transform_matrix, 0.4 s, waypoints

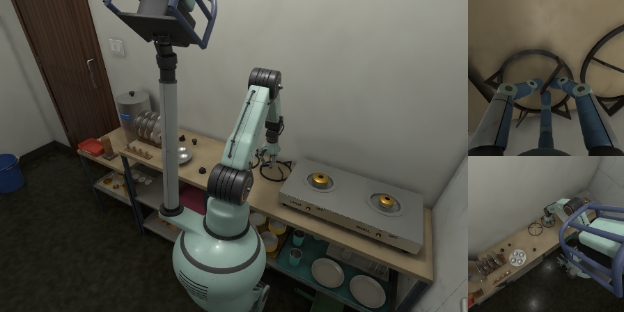R 481 69 52, 0 0 -100, 68 73 0, 14, tips 0 -15 146, 13 7 147, -14 8 146. Base. Camera -596 -346 917, 70 41 -58, 51 -86 1
matrix: -0.734 0.679 0.000 0.481 0.679 0.734 0.005 0.069 0.003 0.004 -1.000 0.052; gripper: 0.014; thumb: 0.000 -0.015 0.146; index: 0.013 0.007 0.147; middle: -0.014 0.008 0.146
base: 0.000 0.000 0.000

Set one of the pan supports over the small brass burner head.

gripper: 0.000; thumb: 0.000 -0.011 0.146; index: 0.005 0.003 0.146; middle: -0.008 0.005 0.146
